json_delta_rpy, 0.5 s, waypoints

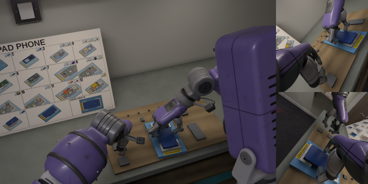R 471 33 26, 0 0 -100, 15 99 0, 30, tips 16 16 107, 16 79 108, 7 45 63, -10 43 56. L 466 183 44, 0 0 -100, -83 55 0, 6, tips 17 -32 107, 18 -62 108, 6 -44 74, -10 -40 66. Base. Camera -103 397 761, 71 -32 -63, -41 -91 0

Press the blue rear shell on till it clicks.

{"right": {"position": {"x": -0.4, "y": -3.6, "z": 12.8}, "rotation": {"roll": 0.0, "pitch": 0.0, "yaw": -1.0}, "grip": 0.39, "thumb": {"thumb_x": -1.0, "thumb_y": -6.7, "thumb_z": 8.0}, "index": {"index_x": -1.1, "index_y": 5.7, "index_z": 8.5}, "middle": {"middle_x": 0.0, "middle_y": -1.0, "middle_z": 4.0}, "ring": {"ring_x": 0.0, "ring_y": -1.0, "ring_z": 4.0}}, "left": {"position": {"x": 0.2, "y": -0.1, "z": -0.3}, "thumb": {"thumb_x": -0.1, "thumb_y": 0.3, "thumb_z": 0.0}, "index": {"index_x": -0.5, "index_y": -0.4, "index_z": 0.6}, "middle": {"middle_x": 0.0, "middle_y": -0.2, "middle_z": 0.1}}, "base": {"forward": -0.1, "left": -0.1, "turn_left": 0.0}}
